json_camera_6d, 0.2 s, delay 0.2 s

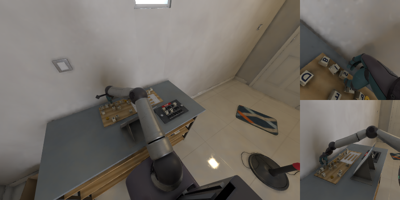R -392 13 992, 0 71 70, -58 -57 58, 33, tips 15 23 124, 24 71 125, 6 71 125, -10 40 66, -22 39 59. Base. Head -31 44. Camera 1518, 0 -71 -70
{"arm": {"position": [-0.392, 0.013, 0.992], "rotation": [-0.815, 0.406, -0.413, -0.579, -0.573, 0.580], "gripper": 0.033, "thumb": [0.015, 0.023, 0.124], "index": [0.024, 0.071, 0.125], "middle": [0.006, 0.071, 0.125], "ring": [-0.010, 0.040, 0.066], "little": [-0.022, 0.039, 0.059]}, "base": [0.000, 0.000, 0.000], "head": [-0.537, 0.776]}

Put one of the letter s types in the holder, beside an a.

{"arm": {"position": [-0.394, 0.028, 1.008], "rotation": [-0.820, 0.402, -0.407, -0.572, -0.575, 0.584], "gripper": 0.033, "thumb": [0.015, 0.023, 0.124], "index": [0.024, 0.071, 0.125], "middle": [0.006, 0.072, 0.125], "ring": [-0.010, 0.040, 0.066], "little": [-0.022, 0.039, 0.058]}, "base": [0.000, 0.000, 0.000], "head": [-0.536, 0.776]}
